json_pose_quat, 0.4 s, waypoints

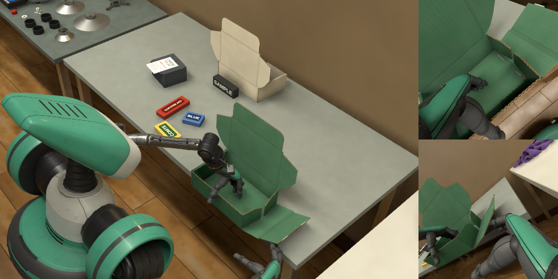R 445 -223 815, 27 95 -17, 96 -27 -1, 96, tips 15 -12 123, 20 105 124, 4 106 125, -13 107 122, -28 103 103. L 510 -16 818, -33 -8 -94, -93 16 32, 96, tips 15 12 123, 21 -105 124, 4 -107 125, -13 -107 121, -28 -104 102. Base. Camera -232 -795 2066, 48 56 -68, 76 -65 1
{"right": {"position": [0.445, -0.223, 0.815], "rotation": [0.391, -0.611, -0.460, -0.513], "gripper": 0.096, "thumb": [0.015, -0.012, 0.123], "index": [0.020, 0.105, 0.124], "middle": [0.004, 0.106, 0.125], "ring": [-0.013, 0.107, 0.122], "little": [-0.028, 0.103, 0.103]}, "left": {"position": [0.510, -0.016, 0.818], "rotation": [0.156, 0.642, -0.747, -0.078], "gripper": 0.096, "thumb": [0.015, 0.012, 0.123], "index": [0.021, -0.105, 0.124], "middle": [0.004, -0.107, 0.125], "ring": [-0.013, -0.107, 0.121], "little": [-0.028, -0.104, 0.102]}, "base": [0.000, 0.000, 0.000]}

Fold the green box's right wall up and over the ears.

{"right": {"position": [0.470, -0.200, 0.839], "rotation": [0.400, -0.553, -0.537, -0.496], "gripper": 0.095, "thumb": [0.016, -0.012, 0.123], "index": [0.021, 0.106, 0.124], "middle": [0.005, 0.105, 0.125], "little": [-0.028, 0.105, 0.101]}, "left": {"position": [0.510, -0.015, 0.809], "rotation": [0.170, 0.639, -0.745, -0.090], "index": [0.021, -0.106, 0.124], "middle": [0.003, -0.117, 0.125]}}
